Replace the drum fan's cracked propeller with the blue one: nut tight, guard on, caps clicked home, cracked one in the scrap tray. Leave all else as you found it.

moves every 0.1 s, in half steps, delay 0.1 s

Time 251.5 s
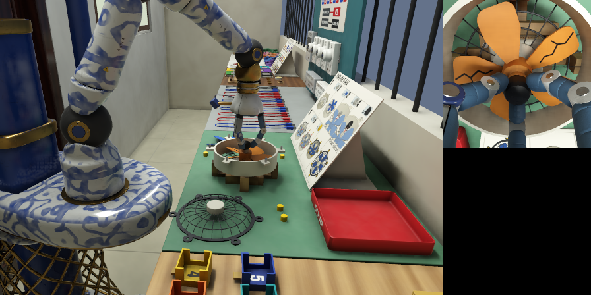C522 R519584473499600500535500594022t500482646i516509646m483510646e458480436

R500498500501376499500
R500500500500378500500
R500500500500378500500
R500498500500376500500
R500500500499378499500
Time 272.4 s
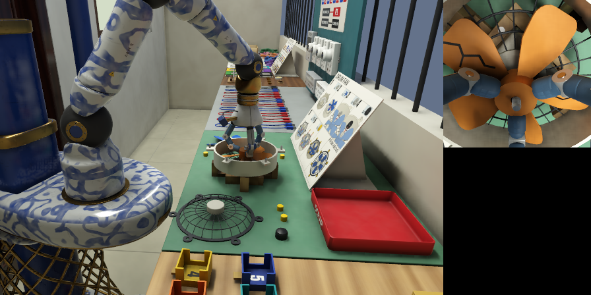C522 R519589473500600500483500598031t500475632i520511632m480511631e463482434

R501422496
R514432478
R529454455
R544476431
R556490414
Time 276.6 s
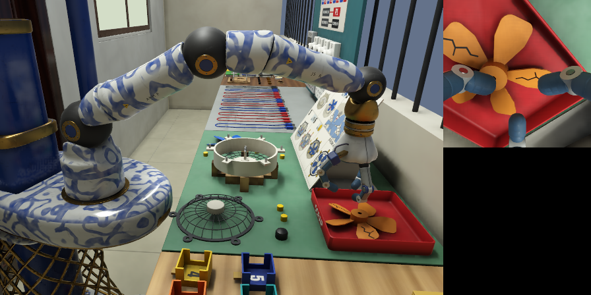C522 R570591420501600500479500598044t500470633i526515632m474515633e488506414

R403468553500494503500
R408474554500494503500
R408476560501492501500
R409480564501492501500
R410482568500494503500
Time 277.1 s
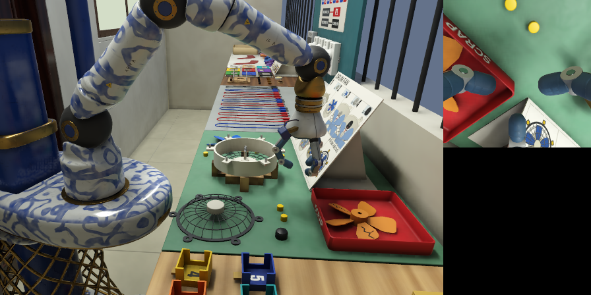C522 R546583435502600500472501596044t500470633i526515632m474515633e469487419

R416484571500494503500
R419486580500492503500
R426488584501492504500
R433490586501494504500
R440494593501494501500
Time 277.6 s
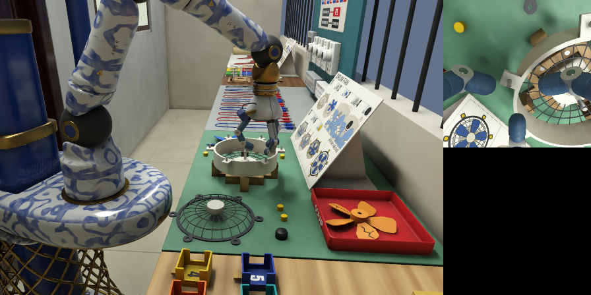C522 R525579455501600499467501594044t500470633i526515632m474515633e457479427

R445496598500494500500
R452498603501494501500
R459500604501492501500
R468502604501492501500
R475504609501494501500
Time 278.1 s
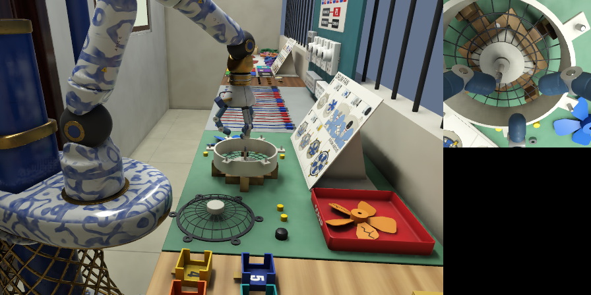C522 R512579481501600499461501592044t500470633i526515632m474515633e457480436

R481508609501494501500
R485510607503494500500
R489514609501492499500
R492518609501492499500
R495526606501494499500
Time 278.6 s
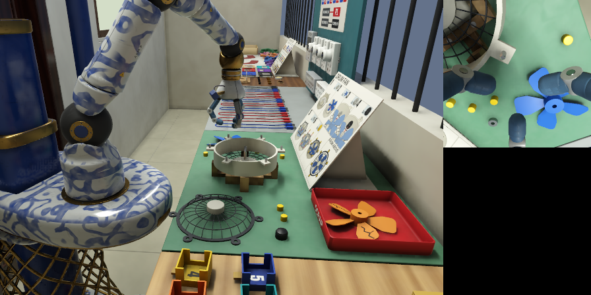C522 R508582510500600499455501590044t500470633i526515632m474515633e469488449

R496534602503494500500
R498548595503494500500
R499558576501494499500
R501558544501496499500
R501550518
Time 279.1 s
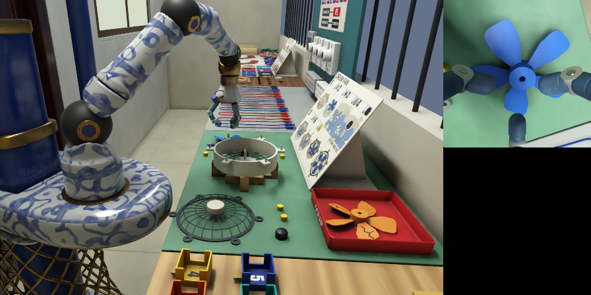C522 R507594534499600499451501587044t500470633i526515632m474515633e477502466

R503530503
R501510499501498499500
hold
hold
hold
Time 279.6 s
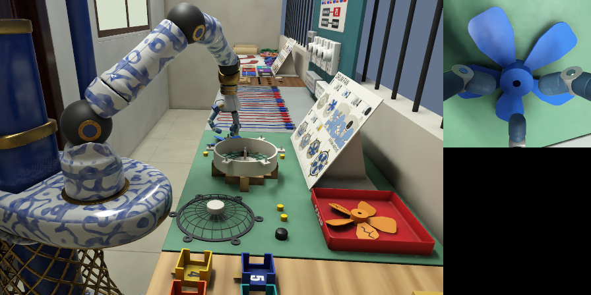C522 R507599535500600500450500586044t500470633i526515632m474515633e478503467

hold
R503520503
R503538506501498499500
R503542506
R501530501
R500516500
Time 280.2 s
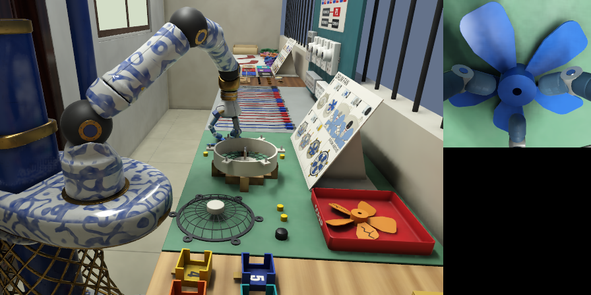C522 R508606536501600500449500586044t500470633i526515632m474515633e480506469

hold
hold
Rt500504500i498499500m503498500
R501500499t500506500i496498500m505497500
hold
